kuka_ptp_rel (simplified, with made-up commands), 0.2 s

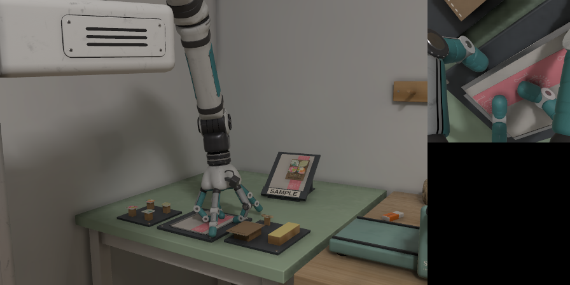R joints -33 81 70 -12 31 -63, 557 292 9, 3 -11 -99, -28 95 -11, 42, tips 0 -31 133, 105 -34 136, 18 22 130, -15 23 130, -107 -35 134. Torso joints 863. Base. Camera -152 -584 404, 60 78 -17, 79 -61 -2

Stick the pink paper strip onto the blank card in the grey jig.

PTP_REL {A1 0.38, A2 1.36, A3 -3.43, A4 0.65, A5 1.97, A6 -1.16}
GRIP(45.1)
